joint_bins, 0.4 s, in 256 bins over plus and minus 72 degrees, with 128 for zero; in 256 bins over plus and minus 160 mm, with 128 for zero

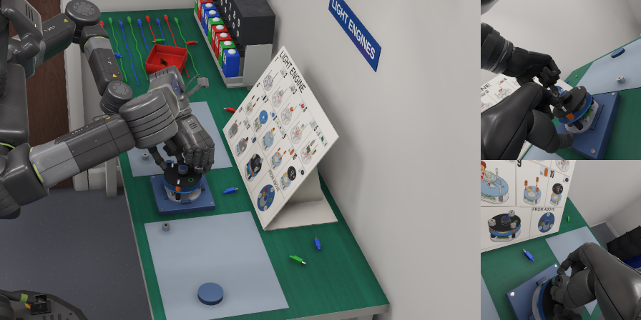R joints 124 1 -113 87 90 -99 137, 520 -22 84, 0 -3 -100, 51 -86 2, 12, tips 14 28 124, 16 66 126, 7 44 65, -10 41 58, -22 41 52. L joints 101 51 -108 131 6 -34 83, 463 24 61, 36 -40 -84, -57 62 -54, 28, tips 15 -17 125, 15 -76 125, 6 -44 75, -10 -40 66, -21 -39 60. Torso joints 176. Base. Camera 163 -1469 1246, 24 76 -60, 97 -25 8

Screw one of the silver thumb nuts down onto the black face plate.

130 140 129 146 112 144 103 31 128 128 128 127 128 128 128 127 132 128 129 131 129 127 131 128 128 128 128 128 128 128 67 128 128 128 128 128 128 128 128 128 128 128 128 128 128 128 128 128 128 128
